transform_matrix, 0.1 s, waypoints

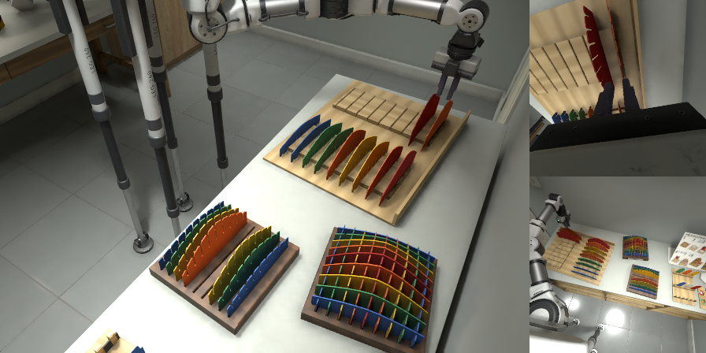R 883 253 987, 0 0 -100, 99 -11 0, 18. Base. Camera 965 -888 1631, -37 62 -69, 85 52 1
matrix: 0.109 0.994 -0.002 0.883 0.994 -0.109 -0.002 0.253 -0.002 -0.001 -1.000 0.987; gripper: 0.018
base: 0.000 0.000 0.000

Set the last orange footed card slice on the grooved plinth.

matrix: 0.112 0.994 0.006 0.893 0.994 -0.112 0.005 0.272 0.005 0.005 -1.000 0.973
